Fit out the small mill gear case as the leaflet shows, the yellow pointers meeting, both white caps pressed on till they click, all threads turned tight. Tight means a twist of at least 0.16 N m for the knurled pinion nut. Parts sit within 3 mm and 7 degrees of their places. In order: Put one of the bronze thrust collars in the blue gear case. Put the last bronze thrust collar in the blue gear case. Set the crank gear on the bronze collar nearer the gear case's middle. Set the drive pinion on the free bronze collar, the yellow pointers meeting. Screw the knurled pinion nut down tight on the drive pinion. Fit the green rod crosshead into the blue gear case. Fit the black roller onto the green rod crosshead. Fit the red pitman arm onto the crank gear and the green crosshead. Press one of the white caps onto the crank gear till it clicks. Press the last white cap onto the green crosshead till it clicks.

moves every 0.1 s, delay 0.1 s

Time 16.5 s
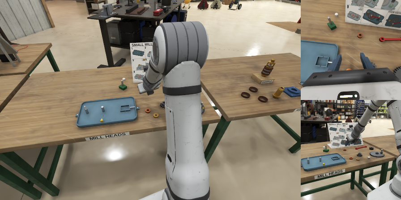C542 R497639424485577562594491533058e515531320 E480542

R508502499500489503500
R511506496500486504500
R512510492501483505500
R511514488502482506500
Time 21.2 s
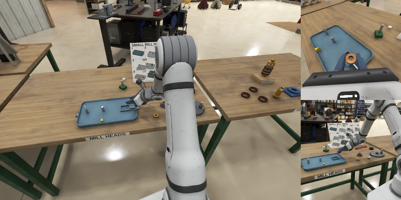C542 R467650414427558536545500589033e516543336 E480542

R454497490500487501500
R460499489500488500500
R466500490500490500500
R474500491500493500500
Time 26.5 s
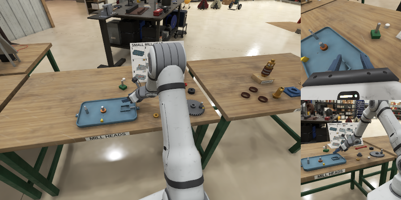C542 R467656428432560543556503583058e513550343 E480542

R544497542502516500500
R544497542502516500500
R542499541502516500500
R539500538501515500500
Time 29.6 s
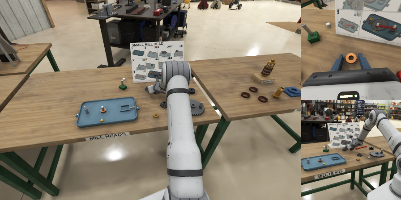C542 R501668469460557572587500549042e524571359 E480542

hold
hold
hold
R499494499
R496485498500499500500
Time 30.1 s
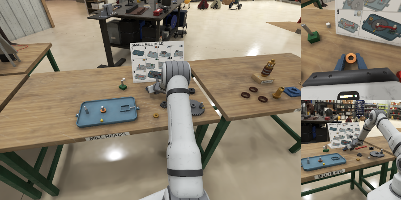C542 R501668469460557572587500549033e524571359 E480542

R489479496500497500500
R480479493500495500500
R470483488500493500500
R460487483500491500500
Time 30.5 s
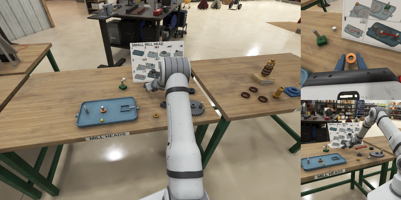C542 R496660467456557570585500553033e522567356 E480542

R453490478500489500500
R451491475500488500500
R451491473500488500500
R451490471500488500500
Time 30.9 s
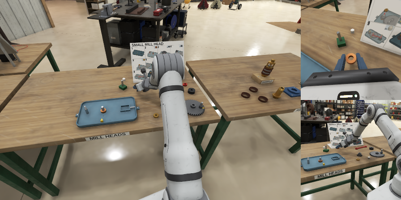C542 R476656458446557562576500565033e515562353 E480542

R452490470500488500500
R453491468500487500500
R455491466500487500500
R456492464500487500500
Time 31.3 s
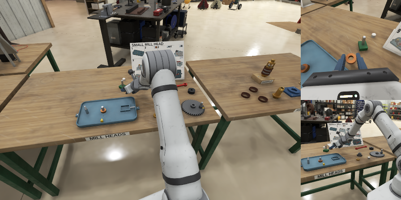C542 R456653446437557552563499578033e508557348 E480542

R457491463500487501500
R458492462499487500500
R460491460500486500500
R462492458500486500500
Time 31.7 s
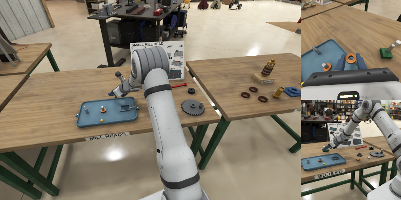C542 R438649431428558539548500588033e501553343 E480542

R465492458500487501500
R468492460500488500500
R472493463500489500500
R477494467500490500500
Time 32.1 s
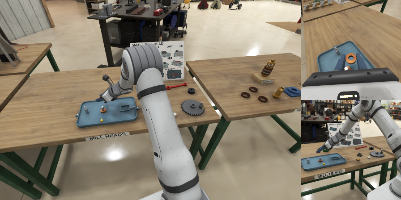C542 R424646414422557526531499595033e496549337 E480542

R482496473499492500500
R486496479499494500500
R492497486500496500500
R497498493
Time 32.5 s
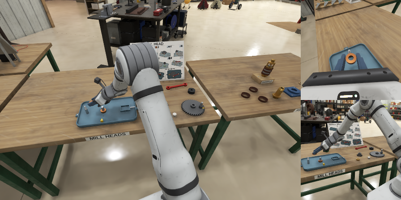C542 R417645404420558517521500598033e492547333 E480542

hold
hold
R493501502
R485502503500500501500
R478504504
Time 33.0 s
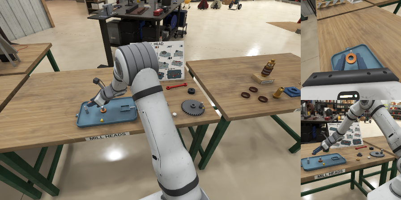C542 R415644404420558517520500598033e491547333 E480542

R477504505
R479504504
R484506503
R492508501
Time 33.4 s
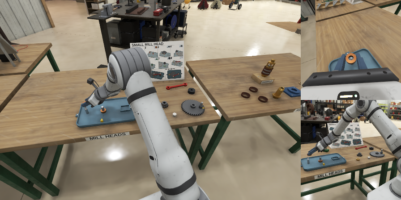C542 R406646406420557517520500598033e487551335 E480542

R497507501
R500506500
R500506500
R501506499
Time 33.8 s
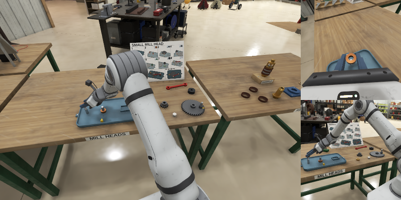C542 R404649406419557517520500598033e485553336 E480542

R500506500
R500510500
R500514500
R501516499
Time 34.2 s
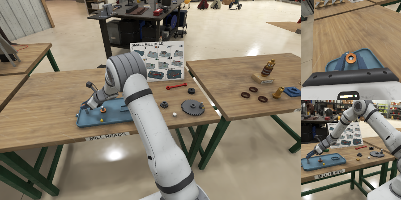C542 R404653406420557517520500598033e484555338 E480542

R501515499
R500514500
R500514500
R500513500
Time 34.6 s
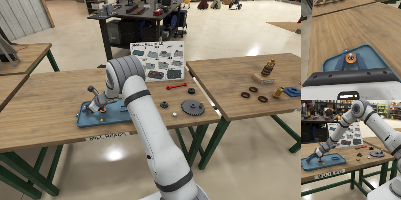C542 R404659406420557517520500598033e483559340 E480542

R500511500
R500509500
R500507500
R500504500
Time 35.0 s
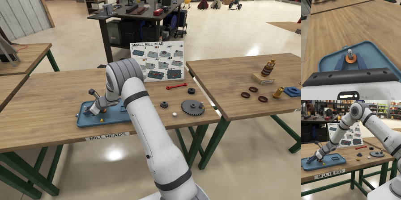C542 R404664406420557517520500598033e482562342 E480542

hold
hold
R500501500500500500512
hold
hold
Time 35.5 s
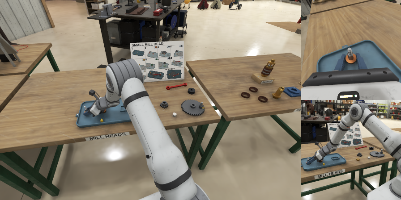C542 R404665406419557517520500598033e481562342 E480542

hold
R500499499
hold
R500493500
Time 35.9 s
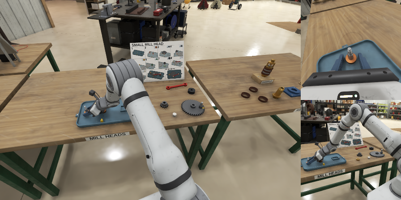C542 R404665406419557517520500598045e481563342 E480542

R500483500
R501472501
R503463501
R508463503500499500500
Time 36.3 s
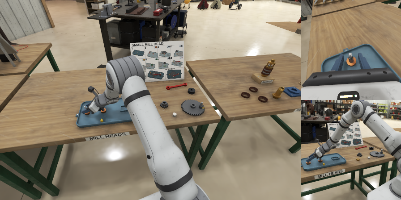C542 R404657406419557517520500598045e483559340 E480542

R516467506500498500500
R527475510500497500500
R539481513500495500500
R548486512500493500500
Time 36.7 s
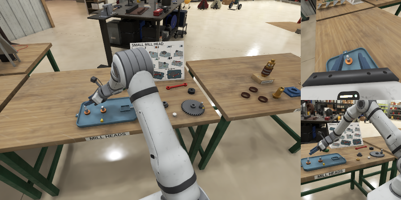C542 R412645409419557514517500599045e489551337 E480542

R554490510500491500500
R556495507500490500500
R557498503500490499500
R556501500500490499500
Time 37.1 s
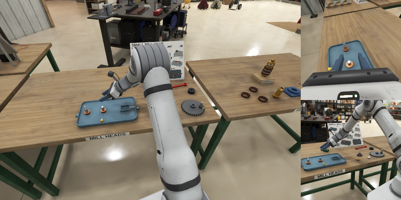C542 R435641412418557504505500600045e501550340 E480542

R554503498500490500500
R549505497500491500500
R542506497499493500500
R533506496499495500500
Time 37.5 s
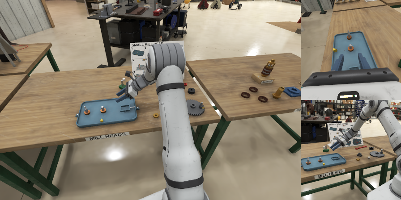C542 R456643411418557494492500600045e512550343 E480542

R526506496500496500500
R517504497500497500500
hold
R501500500
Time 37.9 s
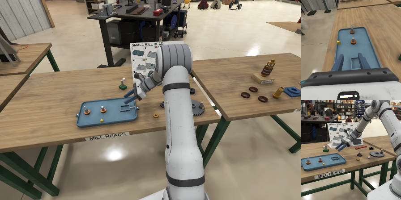C542 R466645409418557489487500599045e518552345 E480542

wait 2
B500500497
B501500488
B502500473
R501500500 B504500454
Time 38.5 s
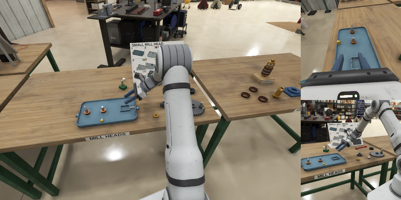C542 R466645410418557489487500599045e518552345 E480542

R502500501 B505499437
R502500501 B506498423
B506497410
R501500500 B507495402
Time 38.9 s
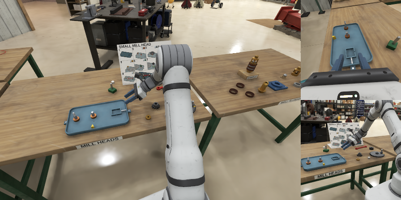C542 R466645410418557489487500599045e518552345 E480542

R502500501 B507493399
B507491400
B508488406
B508484417
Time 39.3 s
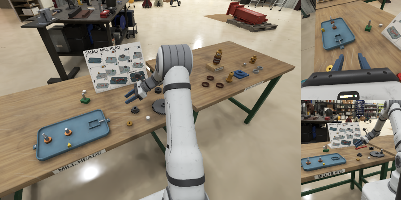C542 R467645410418557489487500599045e518552345 E480542

B506483427
B504480439
R499500499 B504477456
B503476468
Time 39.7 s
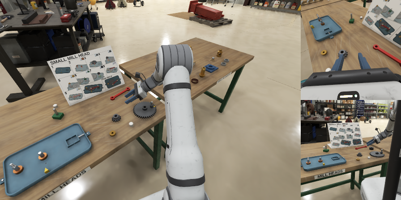C542 R467645410418557489487500599045e518552345 E480542

B504475479
R499500500
R499500500
hold
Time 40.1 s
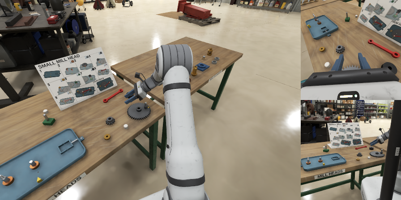C542 R466645410418557489487500599045e518552345 E480542

hold
hold
hold
B500500500 E508500
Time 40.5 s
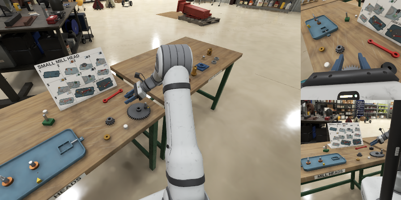C542 R466645410418557489487500599045e518552345 E480542

E530500
E563500
R498500500 E598501
R498501500 E624501
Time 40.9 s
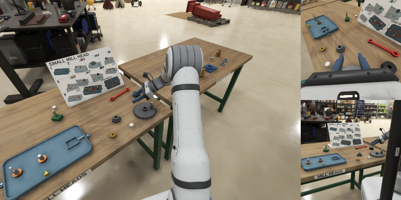C542 R484645412418557497496500600045e529552343 E485542

R499499499 E637501
E633501
E613500
R499500500 E580500
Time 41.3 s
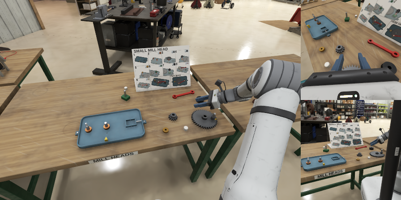C542 R579645395427557539547500588045e584552312 E516542

hold
hold
hold
hold
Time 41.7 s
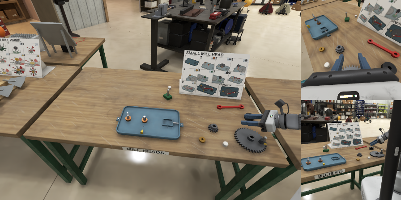C542 R622645367440557557569500572045e604551286 E531542

hold
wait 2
R499500497500503500500
R499500494499507500500
R498500491499511500500
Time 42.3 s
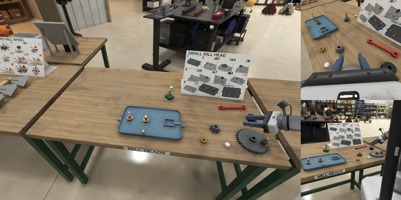C542 R623645366442557558571500571045e604551285 E532542

R497502489498514499500
R496503487497517498500
R496504486496518498500
R496506485496518498500
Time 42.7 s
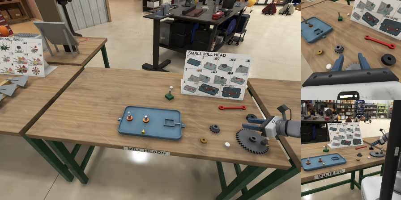C542 R621646362454559566583501556045e600544280 E532542

R497507486495518498500
R498508486494518497500
R498508486493518497500
R499509486493518498500
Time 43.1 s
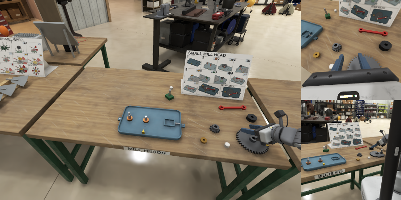C542 R620648356474565572595501533045e593537275 E532542

R501508486493518498500
R502508486493518498500
R502509486492517498500
R503509487492517498500
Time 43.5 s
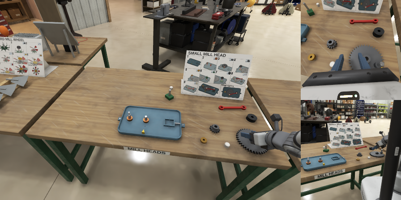C542 R620652350495572569600501507045e586533272 E532542

R504508487492517498500
R505507487491518498500
R504506488491517499500
R505506489492517499500
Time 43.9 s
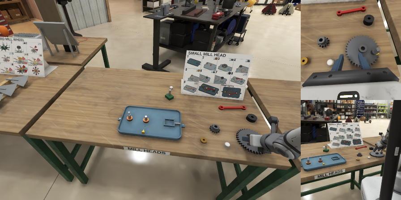C542 R622655344512580559598498483045e581531272 E532542

R505506490492517500500
R503505491491517501500
R503504493491517501500
R502503495491517501500
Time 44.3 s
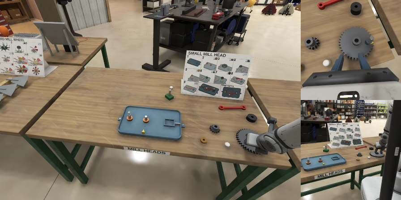C542 R623658340525586544591495460045e578530273 E532542

R501503497490517503500
R499501501490516504500
R499500505490515506500
R500499510491515507500
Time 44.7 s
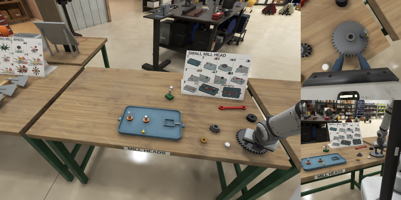C542 R624659339530592526580491440045e576531276 E532542

R501497514492514508500
R504495517492514509500
R508493518493514511500
R513492518495513512500
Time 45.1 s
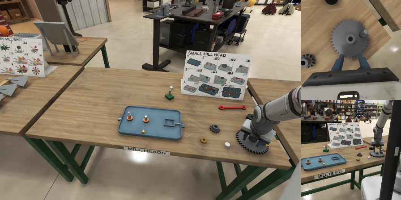C542 R624658344523597509567491426045e577535283 E532542

R516491516497512511500
R518490513498510509500
R518491510499509508500
R516492507500507507500
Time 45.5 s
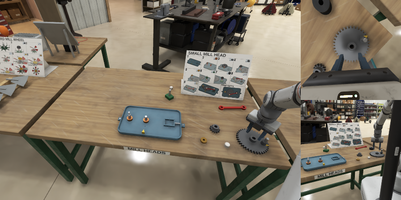C542 R630654351508600501554496416045e584541288 E532542

R514494504500506505500
R508496502
R503499501500501501500
hold
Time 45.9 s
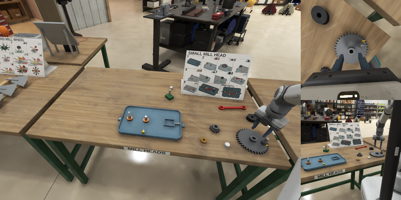C542 R636652353500600500547500412045e589544289 E532542

hold
R499508498
R499517497
R499524497
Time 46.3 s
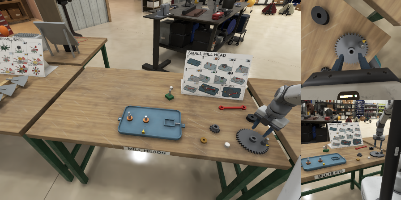C542 R636653353500600500547500412045e589544289 E532542

R499525499
R499523499
R499519499
R500514500
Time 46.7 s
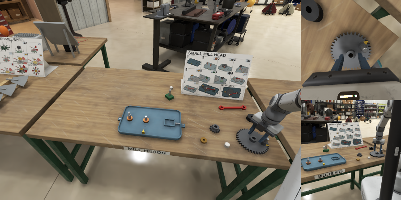C542 R635663352500600500547500412045e591548292 E532542

R500510500500501500500
R500505500
hold
hold
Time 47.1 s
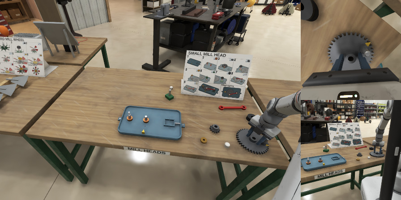C542 R635667352500600500546500411045e592550294 E532542

hold
R500500500500500500476
hold
hold
hold
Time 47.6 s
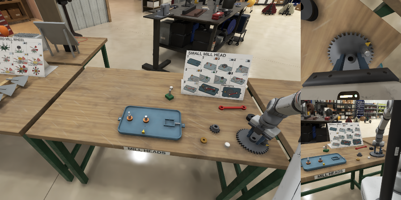C542 R635667352500600500546500411035e592550294 E532542

hold
hold
R499498500
R497490501
R492480502500501500500
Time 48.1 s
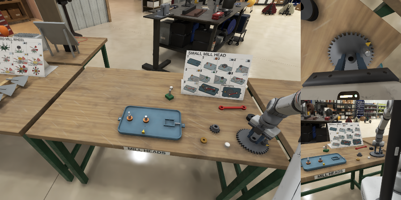C542 R635667352500600500546500411033e592550294 E532542

R483471505500502500500
R473470507500504499500
R460475510500506499500
R451479513500507500500
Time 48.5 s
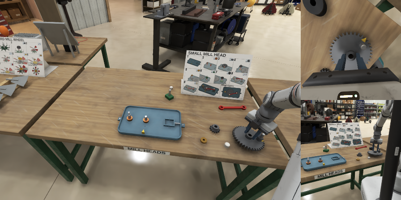C542 R627659354500600500542500409030e587545292 E532542

R446483511500508500500
R458491509500507501500
R479496504
hold
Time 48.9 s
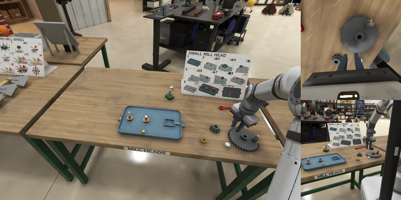C542 R609652359501600500533500406021e576540291 E532542

hold
R501500501501498497525 B500500500
R502500502502496494500
R503500503503493492500
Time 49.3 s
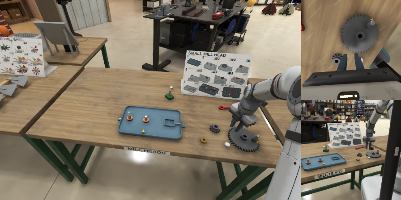C542 R609653359503600501535500406027e575540291 E532542

R506500503504492490500
R508499504506491489500
R510498505506490488500
R512497505506490489500
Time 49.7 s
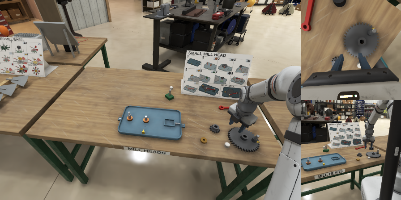C542 R612652361516598508545500411046e573538289 E532542

R513497503506490490500
R515496501507491491500
R516495498507492491500
R517495495506493492500
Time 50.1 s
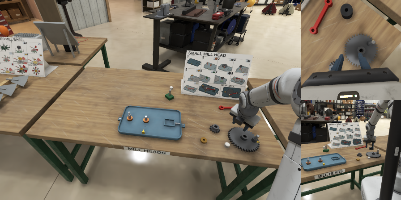C542 R617651362528594520557500418046e572536287 E532542

R517495492505493494500
R516496491504494495500
R514497491503496496500
R508499494502498498500
